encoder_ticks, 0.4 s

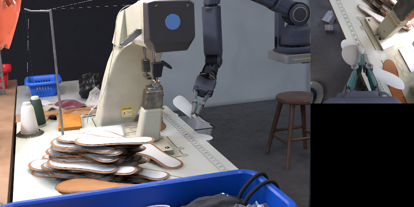R joints 7 58 1 123 127 50 -28, 537 96 832, 52 57 -64, 85 -39 34, 1. Camera 1061 1743 1297, -22 -94 -24, -97 24 -5
2130,2712,2061,3444,3490,2618,1730,1

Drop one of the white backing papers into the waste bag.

2194,2726,1963,3507,3518,2715,1584,1
